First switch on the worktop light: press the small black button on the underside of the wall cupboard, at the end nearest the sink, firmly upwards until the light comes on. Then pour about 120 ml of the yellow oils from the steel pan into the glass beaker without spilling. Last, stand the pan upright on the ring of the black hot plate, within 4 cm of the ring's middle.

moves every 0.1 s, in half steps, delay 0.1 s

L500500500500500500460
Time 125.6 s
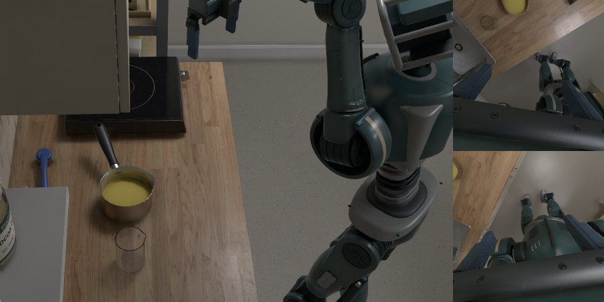C545 R569724602499600500564500577110e628705631 L508724547500600500563500577110e573705560

L495508489498498501460
L489518472498492504460
L481532448495488508460
L476544430492484510460
L470556413490480514460e496500498
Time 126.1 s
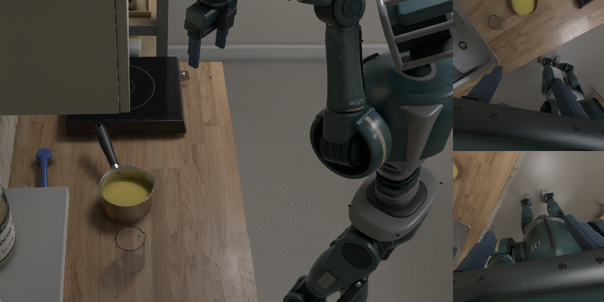C545 R569724602499600500564500577110e628705631 L504731537495600497557505582071e573705561

L465564401486480516460e493498493
L462568394485480517460e485500495
L461572392481480519460e477504501
L459572393478482521460e472508501
L455572393475482524465e463512502
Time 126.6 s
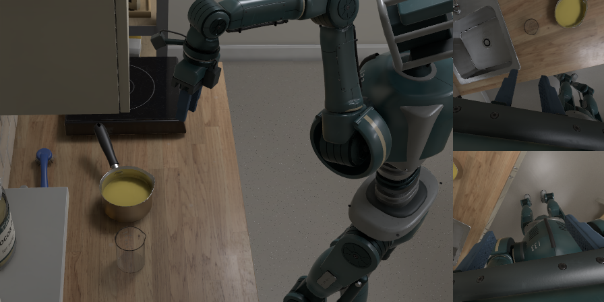C545 R569724602499600500564500577110e628705631 L494750509481596480538526589026e568706560

L450568394470482524500e457516507
L448562398467482526500e451520508
L447552408464484528500e451526513
L449540418462488529500
L453528431459490529500
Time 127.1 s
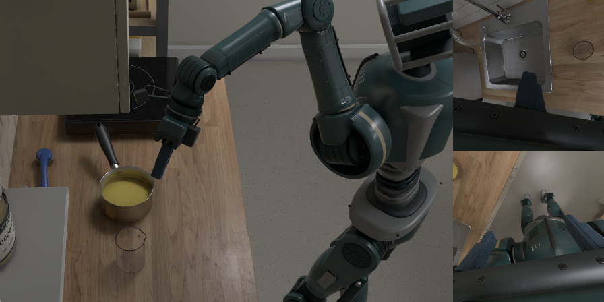C545 R569724602499600500564500577110e628705631 L481765483465579450515558580000e555712562

L456518443461492528500
L457508456461496528500
L459502470461498528500
L464496481461500528500
L465492490460504526500
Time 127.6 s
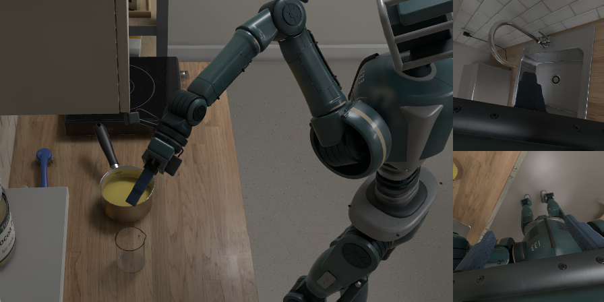C545 R569724602499600500564500577110e628705631 L470767472451545425494584554000e543724570

L468488499461506525500
L473486510460510523500
L475484521460512523500e479562537
L478482529462514522500e480570539
L481482536461516521500e485572536
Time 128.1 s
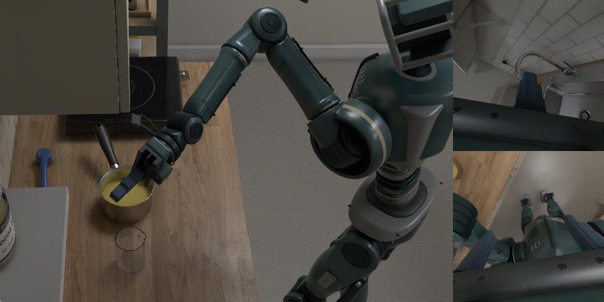C545 R569724602499600501564500577110e628705631 L463763475438504421477595522000e537740579

L485482543460518519500
L491484549459520517500
L496484553460520516500
L502484558460520516500
L506482561460520516500
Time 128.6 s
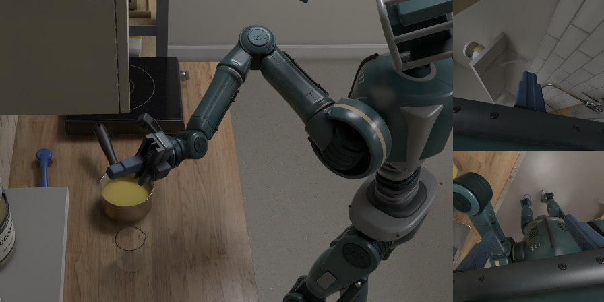C545 R569724602499600500564500577110e628705631 L461758489428466439463593493000e536759587

L510484560458520516500
L515484560457518514500
L517484556460516512500
L518484550464514511500
L517486541470512512500
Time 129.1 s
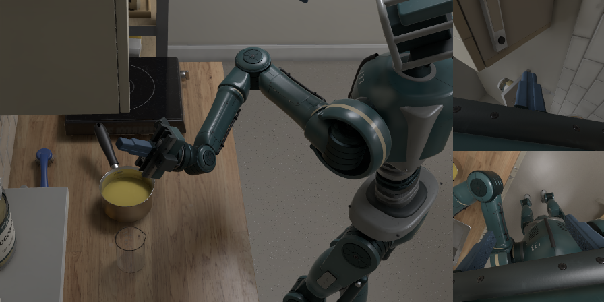C545 R569724602500600500564500577110e628705631 L465754505426440469449580467000e536777590

L517488534473508510500
L514492525479506509500
L509494518485504507500
L505496511491502504500
hold
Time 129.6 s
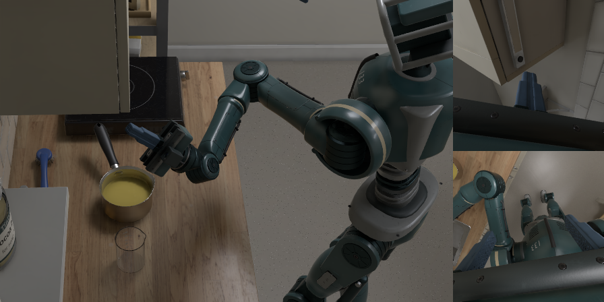C545 R569724602500600500564500577110e628705631 L469752511430431484442569457000e536784589

hold
L498498497
L485488491e486484490
L467474483
L454462473
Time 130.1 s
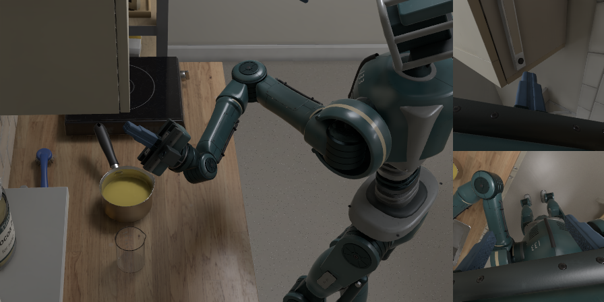C545 R569724602499600500564500577110e628705631 L465749509430430484442569457000e533782587

L445456471
L454454480
L467456490
L482464498
L488474500
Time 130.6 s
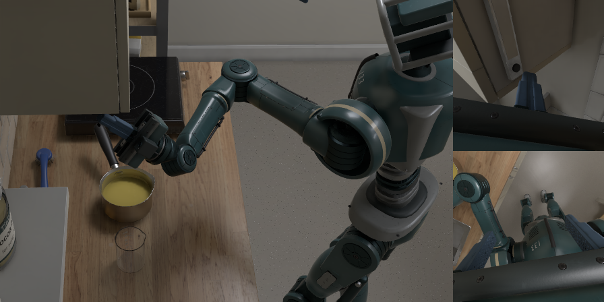C545 R569724602499600500564500577110e628705631 L455738505430431484442569457000e527776581

L494486502
hold
hold
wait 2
L498498501
L495492503
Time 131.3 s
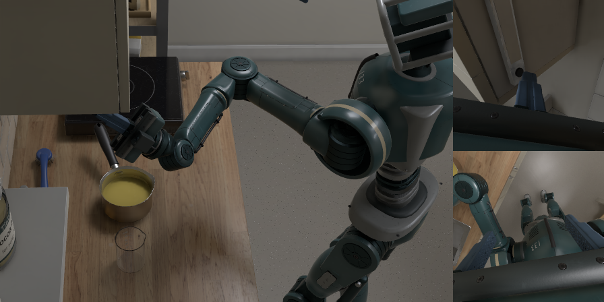C545 R569724602500600500564500577110e628705631 L454736505430431484442569457000e527775581

L493490504
L495490503
L496490500
L497490499
L499490498
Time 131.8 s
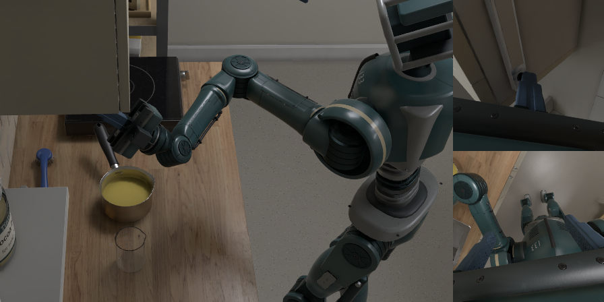C545 R569724602500600500564500577110e628705631 L453733506430431484442569457000e527773581

L500490500
L498488501
L498486501
L500500500
hold
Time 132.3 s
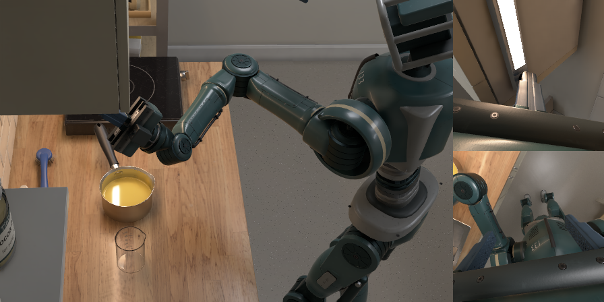C545 R569724602500600500564500577110e628705631 L453733506429431484442569457000e527773581

hold
hold
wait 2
L493510507497500495500
L486524516490500488500
L478538529484502479500
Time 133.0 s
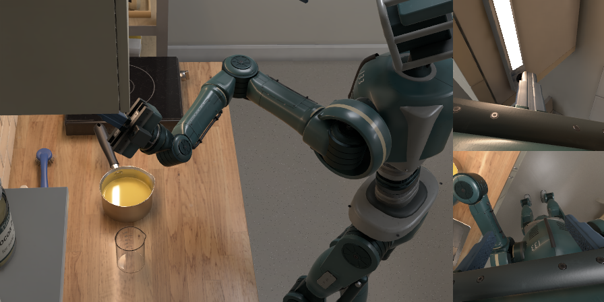C545 R569724602499600501564500577110e628705631 L451735507427433486444570455000e527775581

L472552535478502474540
L468562540472502468540
L466570546467502464540
L467570548466502462540
L468566547464504463540
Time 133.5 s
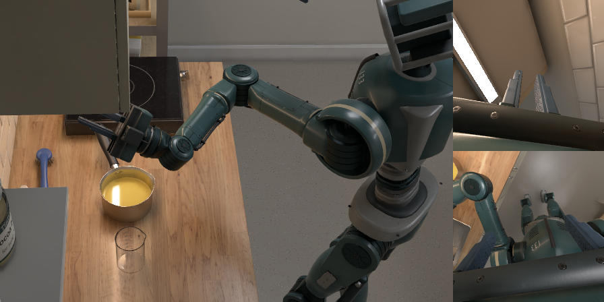C545 R569724602500600500564500577110e628705631 L443751518410456503465569437030e529783583

L470564546464506463533
L472564545464508463500
L474560545464510466500
L476560544464510466500
L479558545464512466500
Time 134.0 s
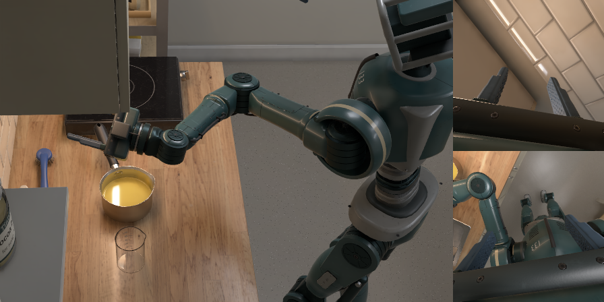C545 R569724602499600500564500577110e628705631 L436768531402491519480553418063e530789582

L481556544464514466500
L481554544464514466500
L482554542464516466500
L485554543466516465500
L487552542467516467500
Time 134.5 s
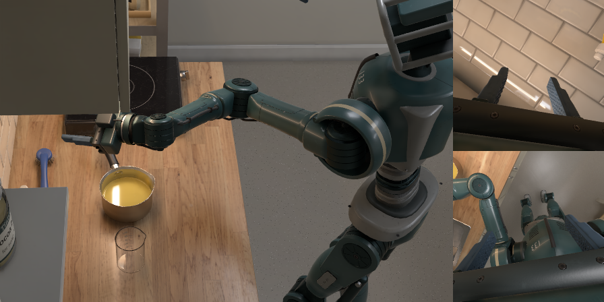C545 R569724602499600500564500577110e628705631 L431783542409529528480529406063e529791580

L489552545468520469500
L493552545468520469500
L496550541468520466500
L498550542468522466500
L502550539469522467500
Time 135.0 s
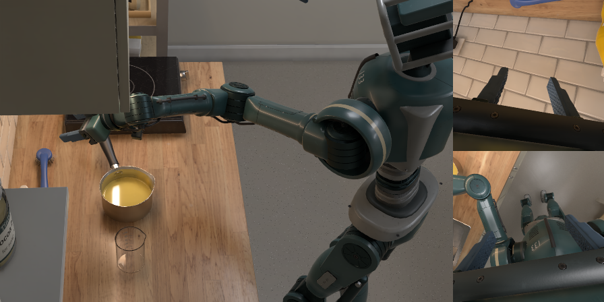C545 R569724602499600500564500577110e628705631 L429797554429564529468507406063e526791577

L506552542469522467500
L510552541469522467500
L514550536469524467500
L518552536469526467500
L522552534472526468500
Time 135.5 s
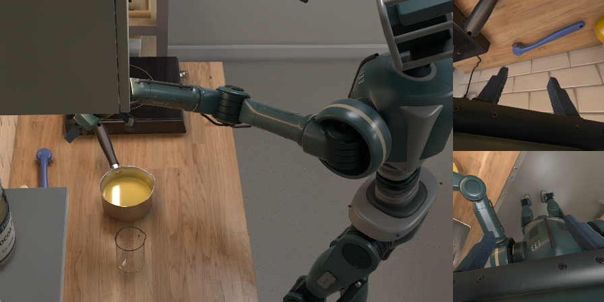C545 R569724602499600500564500577110e628705631 L432811564458589519448493415063e523790573

L526552533472528468500
L531550530472528468500
L536550529472532468500
L539548527473534470500
L539542523477532472500
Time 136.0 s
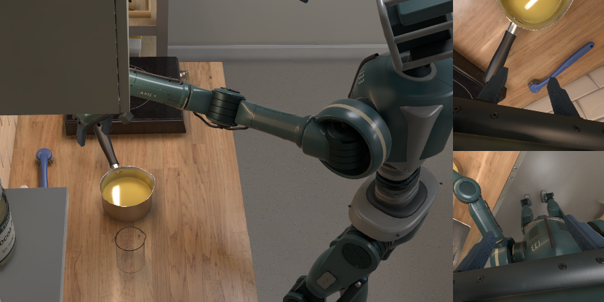C545 R569724602499600500564500577110e628705631 L441825572489599501424492435063e520789569

L537536521479530475500
L531526515485524481500
L526520511487522484500
L520514509492516488500
L513510506495512492500
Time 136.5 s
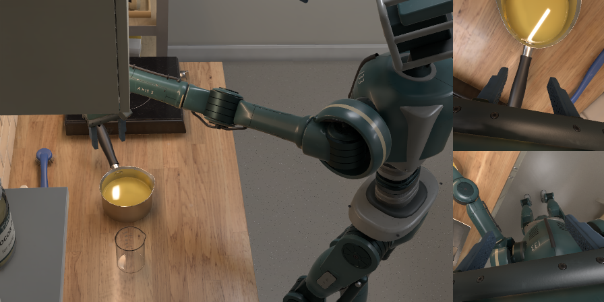C545 R569724602499600500564500577110e628705631 L449832576505599487411498455063e519788568

L507506503497506495500
hold
hold
L498518501
L498538501500500500489
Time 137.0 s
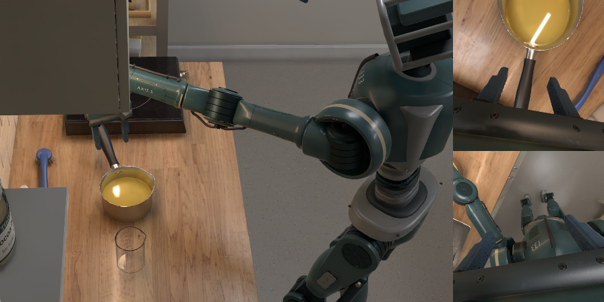C545 R569724602499600500564500577110e628705631 L449834577507599485410500457063e518787567

L497556499
L494564499503500501484
L497560499
L498546501
L500534500
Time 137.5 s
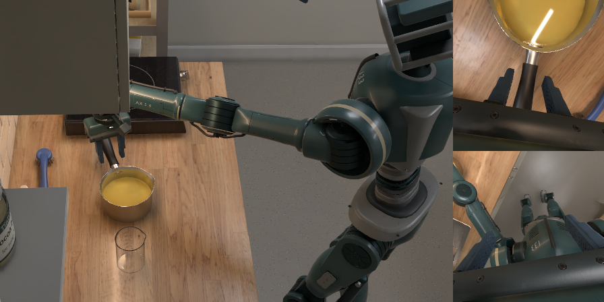C545 R569724602499600500564500577110e628705631 L449849577507599486410500457045e517791563

L500522500
hold
L498502501
hold
L500500500500500500460
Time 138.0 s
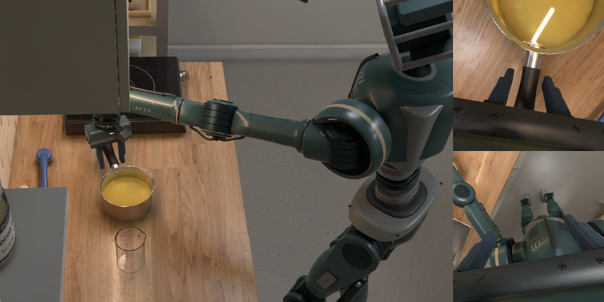C545 R569724602499600500564500577110e628705631 L449852577507599486410500457045e517791562

L500500500500500500460
L500500500500500500460
L500498500500500500463
hold
L500500500
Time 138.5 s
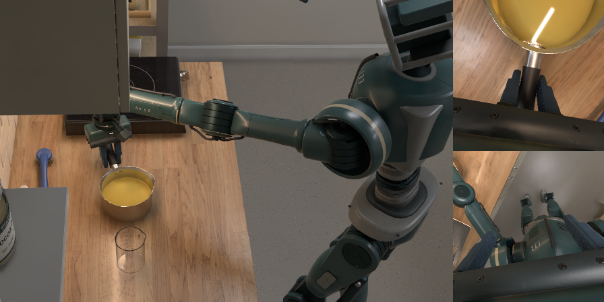C545 R569724602500600500564500577110e628705631 L449852577507599486410500457025e517791562

L503500501500504500500
L507500503500508500500
L510500505500514500500
L516500506500522500500
L524500508498528501500
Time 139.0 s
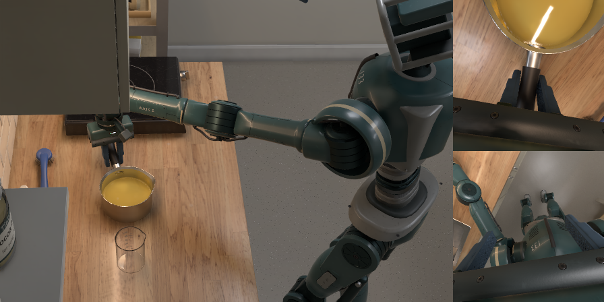C545 R569724602500600500564500577110e628705631 L451852578505599486406500466025e521797567

L532500508498532501500
L533500507499536498500
L533500503499536498500
L534500502500536500500
L533500500500538500500e545534526
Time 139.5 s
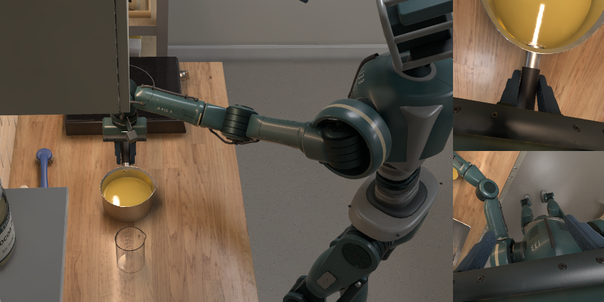C545 R569724602500600500564500577110e628705631 L460852579500599485400500497025e533809576

L535500499498538501500
L533500495498536501500
L533500493499536498500
L531500489499536498500
L531500489500538500500
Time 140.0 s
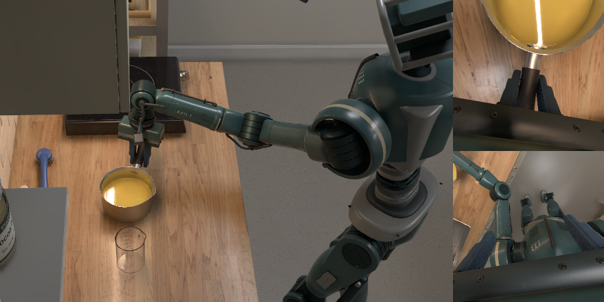C545 R569724602500600500564500577110e628706631 L469852578495599485405500531025e544818580

L530500488500536500500
L531500485498536501500
L529500482498538501500
L524500482500536500500
L521500484499530498500
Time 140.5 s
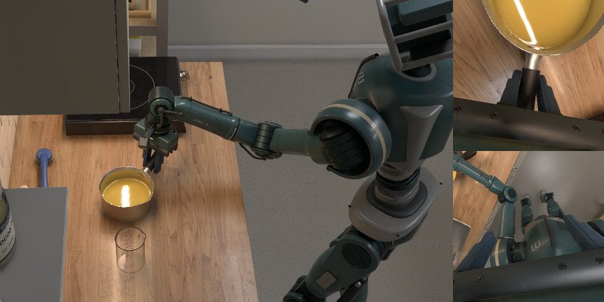C545 R569724602500600500564500577110e628706631 L477852574489599488421499561025e552826578

L516500487499524498500
L512500490500518500500
L507500493500510500518
L502500496500504500500
hold
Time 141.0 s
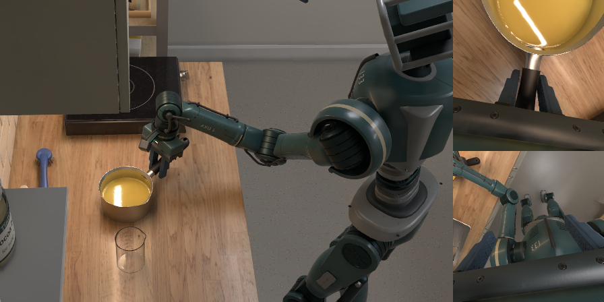C545 R569724602500600500564500577110e628706631 L479852571488599489430500572037e554829577

L500500500
hold
hold
L500494500498500504519
L498484501493498507500
L499470503489498512500
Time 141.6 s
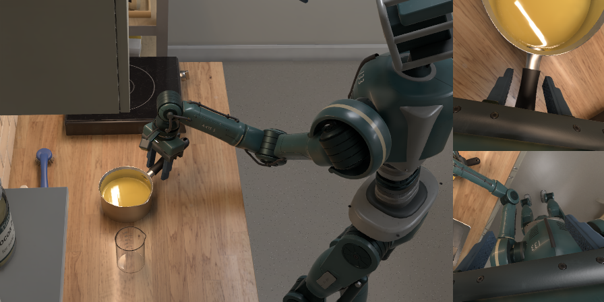C545 R569724602500600500564500577110e628706631 L479851571486598487430500571056e555829577

L499458503482498516500
L501454502476496522500
L500454504473496525500
L503458508471496526500
L503466508471496526500
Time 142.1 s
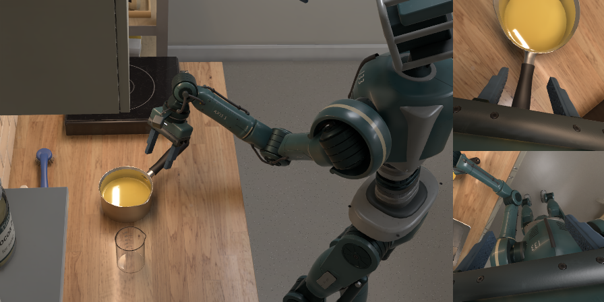C545 R569724602500600500564500577110e628706631 L480839572467588466428500569062e560830579

L503474508473498525500
L503480508476498522500
L503484508483498518500
L502490506487498513500
L499494503491498508500
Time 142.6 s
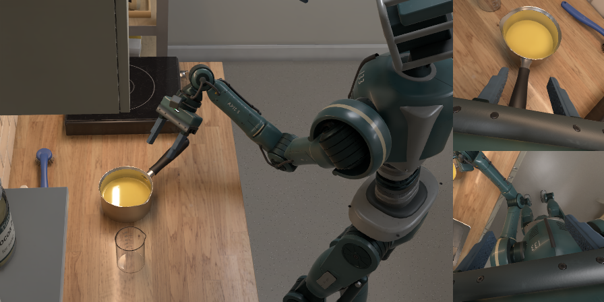C545 R569724602500600500564500577110e628706631 L480833574453572450426499568062e565834577

L500498500
hold
hold
L497514492497502502500
L491532482492504505500
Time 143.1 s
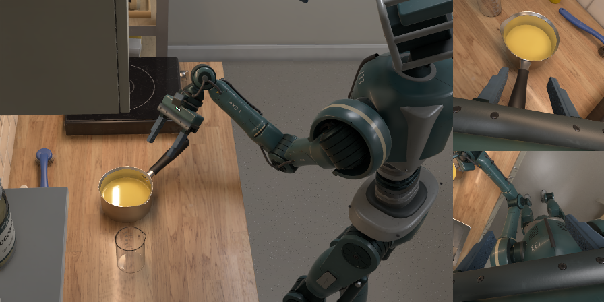C545 R569724602499600500564500577110e628706631 L480834574452570448426499567062e565835576

L485546474489504509500e502536448
L484552472489504509500e499538439
L486550475e502528456
L489538483497502502500
L491524489
